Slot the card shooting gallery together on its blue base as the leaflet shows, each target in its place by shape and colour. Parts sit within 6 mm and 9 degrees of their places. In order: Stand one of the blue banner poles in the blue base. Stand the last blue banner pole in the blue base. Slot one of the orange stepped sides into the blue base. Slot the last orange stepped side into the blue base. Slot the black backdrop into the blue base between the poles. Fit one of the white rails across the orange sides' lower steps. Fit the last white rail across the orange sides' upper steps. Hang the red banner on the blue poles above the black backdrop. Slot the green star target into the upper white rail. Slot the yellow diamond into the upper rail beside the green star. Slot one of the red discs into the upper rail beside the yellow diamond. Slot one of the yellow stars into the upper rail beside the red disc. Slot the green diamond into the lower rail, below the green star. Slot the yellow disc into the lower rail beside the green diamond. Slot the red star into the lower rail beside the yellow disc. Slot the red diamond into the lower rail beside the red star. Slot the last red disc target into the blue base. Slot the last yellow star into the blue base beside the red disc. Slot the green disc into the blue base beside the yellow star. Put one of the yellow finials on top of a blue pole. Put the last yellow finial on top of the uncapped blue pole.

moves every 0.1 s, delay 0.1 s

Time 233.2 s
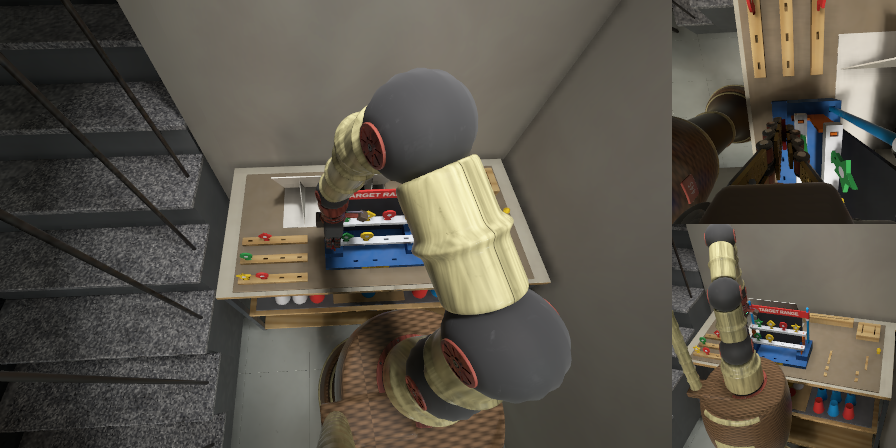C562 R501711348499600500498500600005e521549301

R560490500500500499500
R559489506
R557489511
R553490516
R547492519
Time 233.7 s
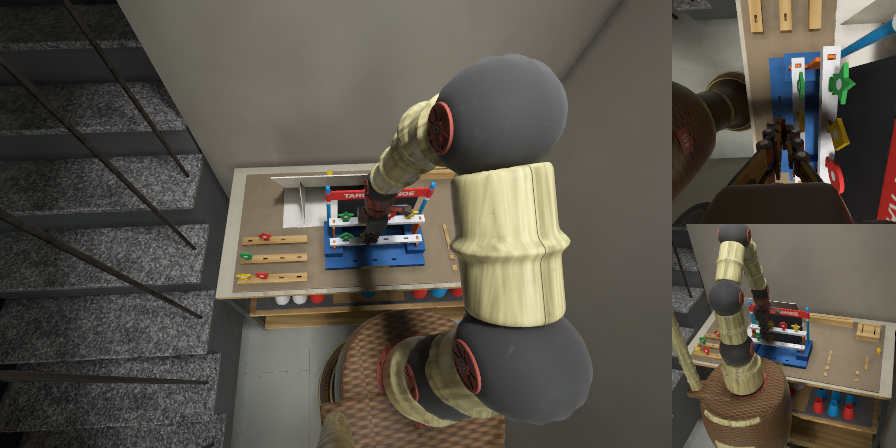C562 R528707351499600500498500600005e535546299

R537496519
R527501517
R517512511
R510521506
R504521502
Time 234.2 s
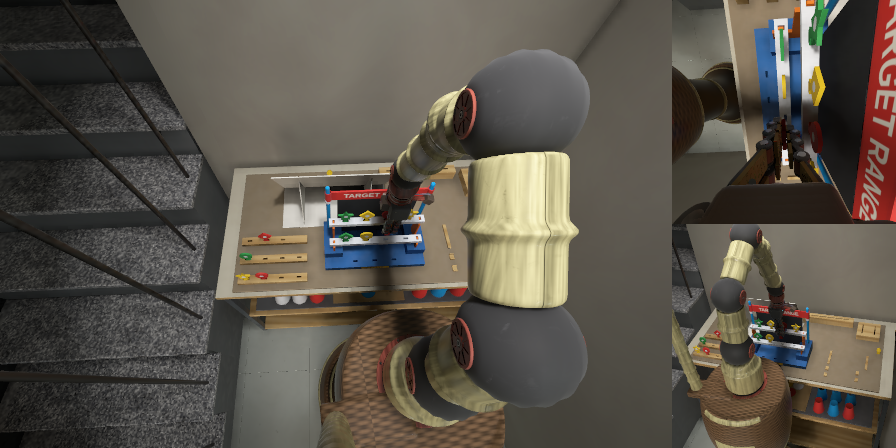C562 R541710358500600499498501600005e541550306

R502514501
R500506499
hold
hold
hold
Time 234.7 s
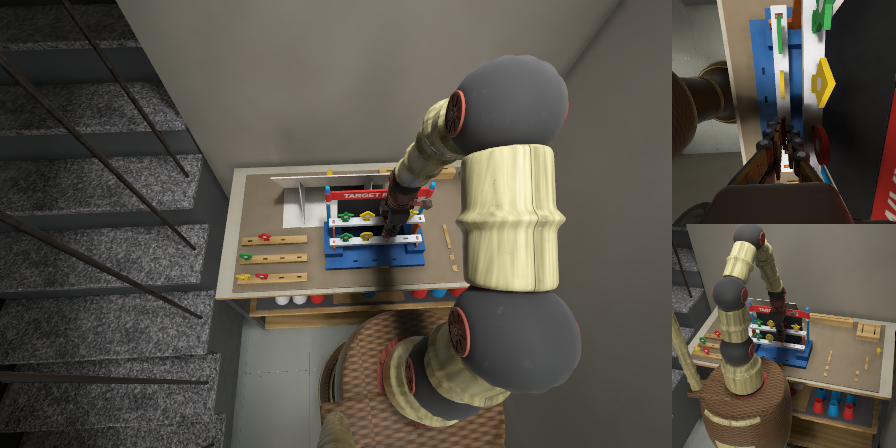C562 R541714358500600500498500600005e541552308

hold
hold
hold
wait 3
R501499499
R500501500
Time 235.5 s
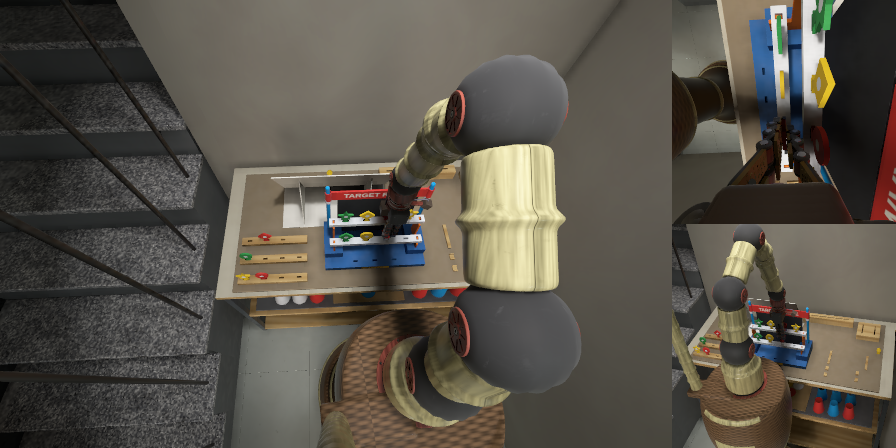C562 R541714358500600500498500600005e541552308

R499503500
R499504499
R500504499
R501504499
R501505499
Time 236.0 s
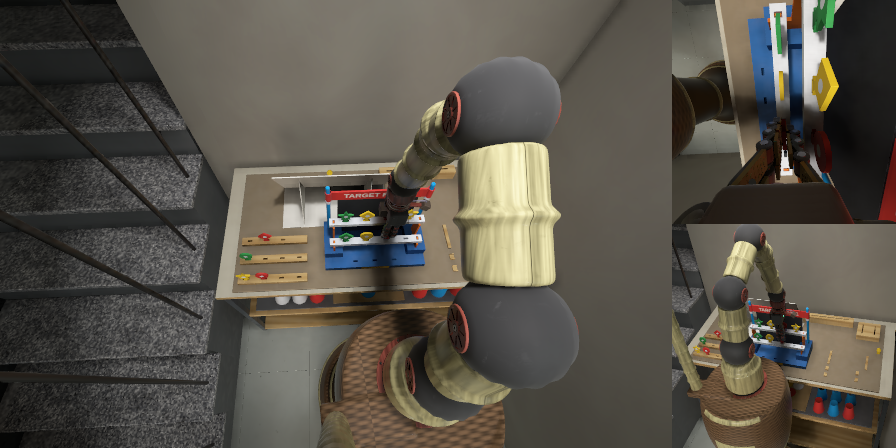C562 R541717358500600500498500600005e541554310

R501505499
R501505499
R501504499
R500505499
R500505499
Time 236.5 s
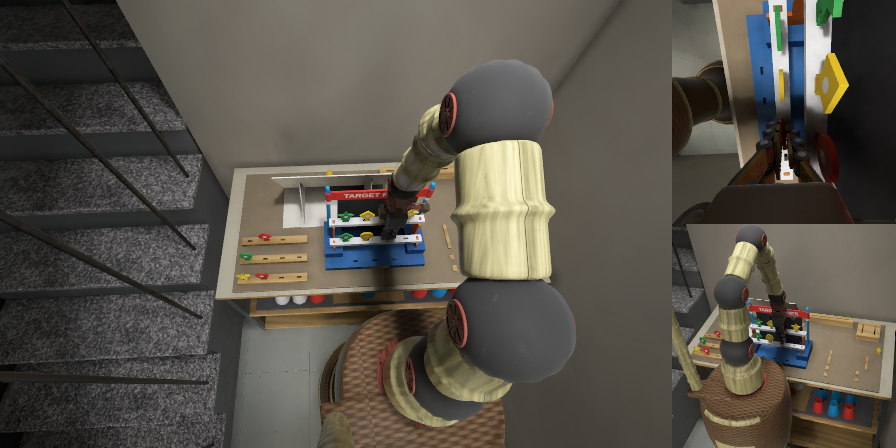C562 R541720358500600500498500600005e541556312

R500503499
R501499499
hold
R501499499
hold
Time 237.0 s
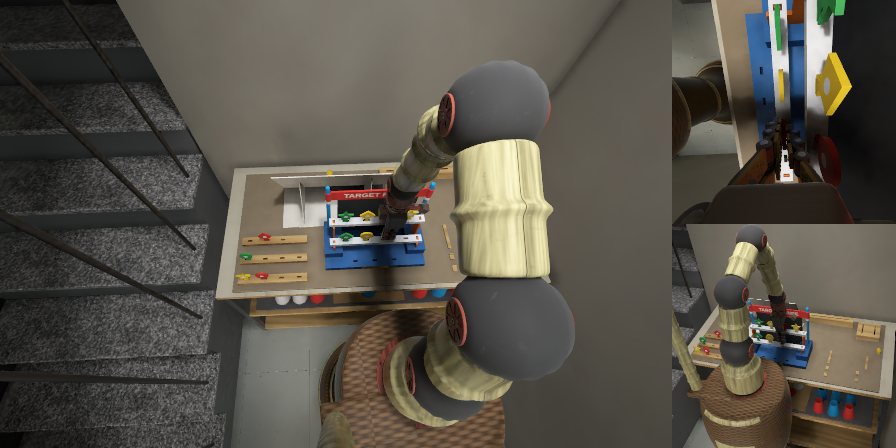C562 R541721358500600500498500600005e541556313

hold
hold
R500499499500500500510
R501499499500500500507
hold
R501499499
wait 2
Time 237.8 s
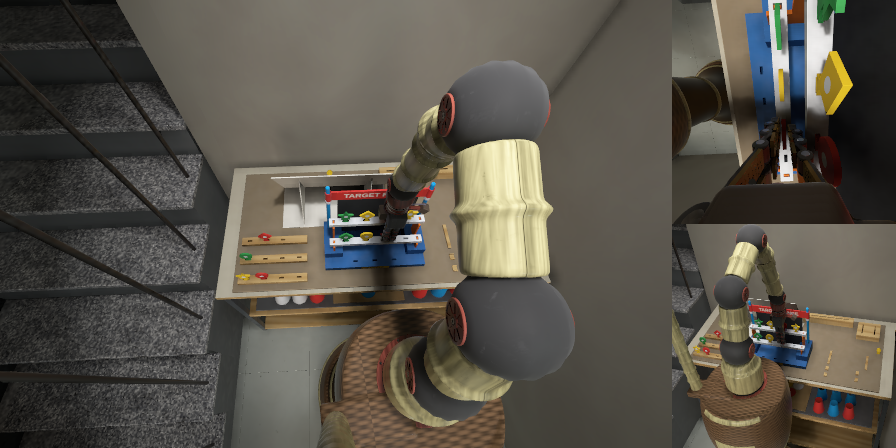C562 R541721358500600500498500600015e541556313

hold
hold
R500492499
R500484499
R500471499
R499463498
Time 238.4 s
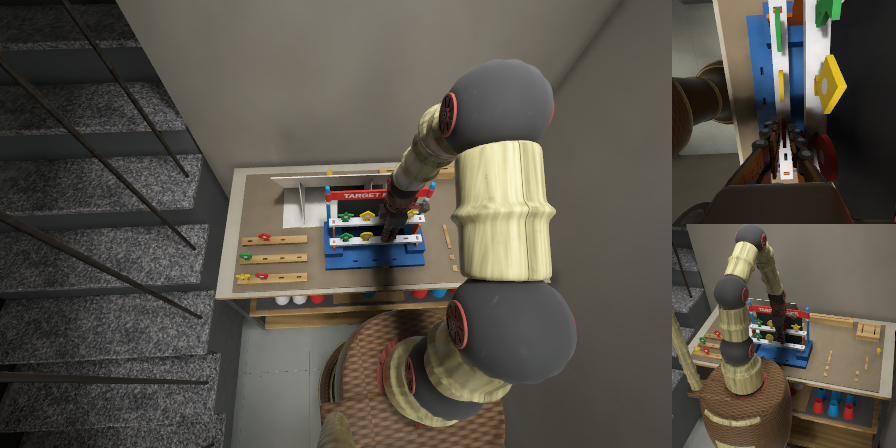C562 R541717358500600500498500600013e541553308

R493460496
R485465493
R473477490
R463488488
R453497487
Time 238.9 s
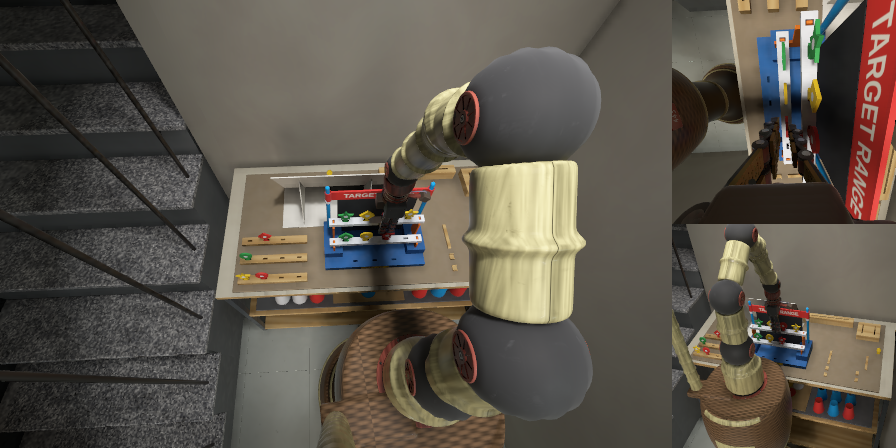C562 R532702356500600500498500600013e536544298

R446500489
R443501492
R442501496500500501507
R442501501
R442502504
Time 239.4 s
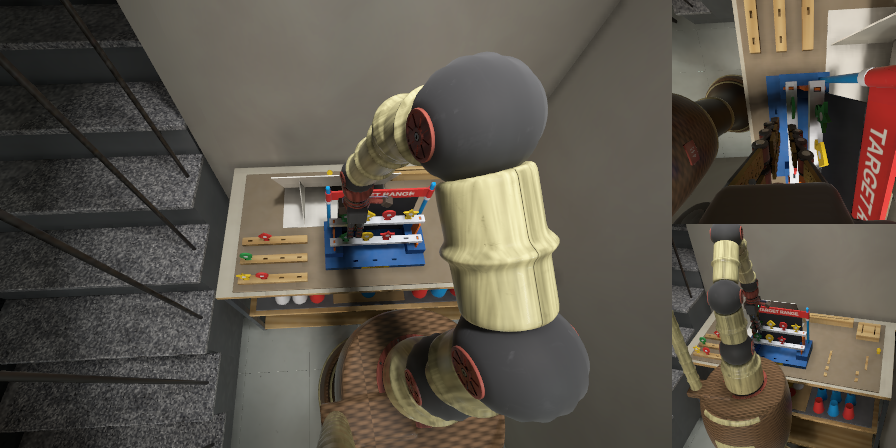C562 R506702353502600500498500600013e523545298

R443501509
R443501510
R443501512
R444501512
R444501513
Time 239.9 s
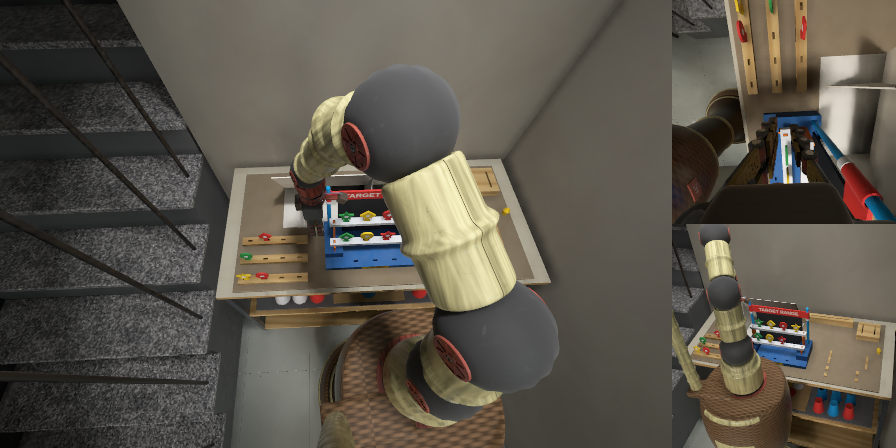C562 R477703358502600500498500600020e509551302

R444502513
R443501514
R445502513
R447507513
R451515511
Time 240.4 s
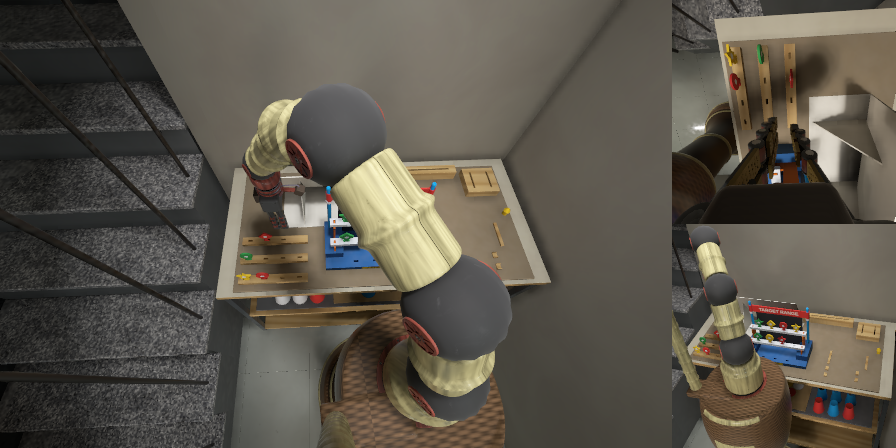C562 R449705365501600500498500600020e494561308

R461526509
R472535506
R485538503
R494534501501499502500
R500525500
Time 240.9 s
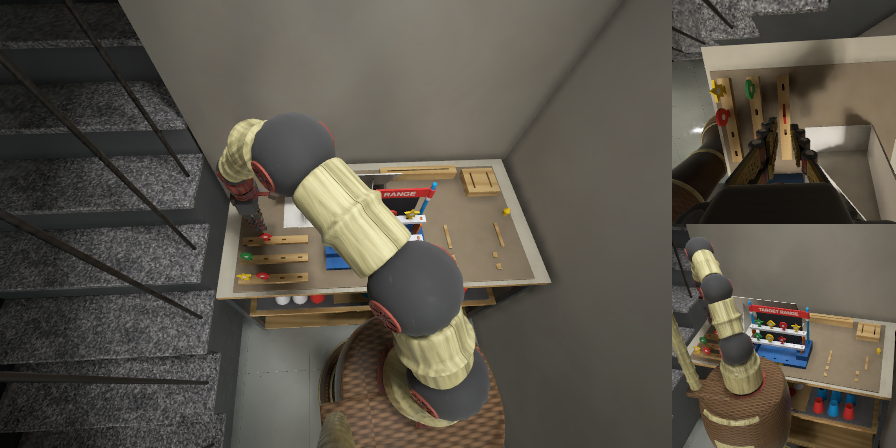C562 R434720369501600499498501600020e483576314

R502515499
R501506500
hold
hold
hold
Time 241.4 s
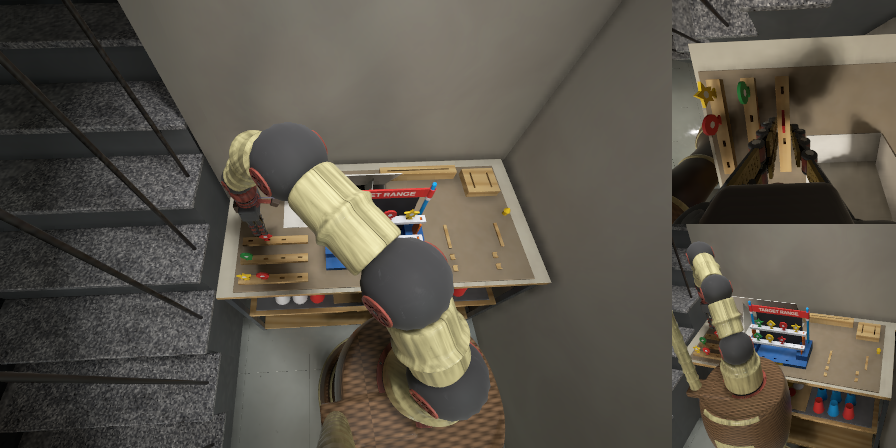C562 R433727369500600500497500600020e482579316

R502503499
R503509499500501500500
R504517498
R503522499
R502524499
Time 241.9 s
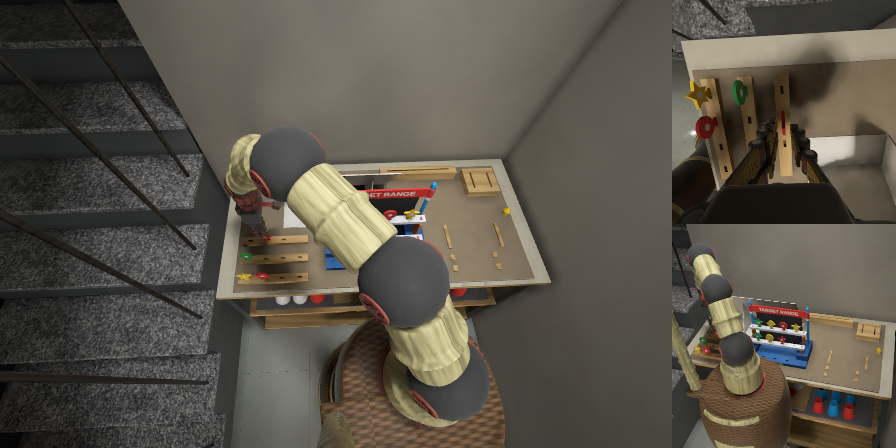C562 R434733369500600500498500600020e481583317

R501523499500500500480
R501517499
R502511499
R501504499
hold
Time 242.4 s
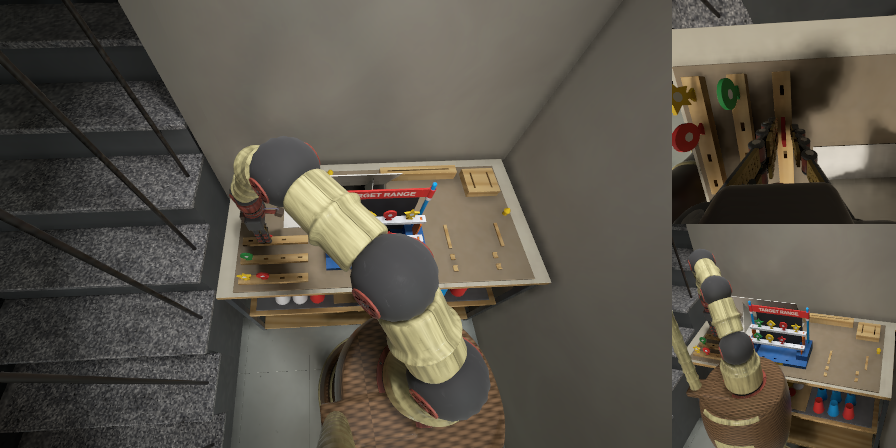C562 R434742369500600500498500600020e479590319

hold
hold
hold
hold
hold
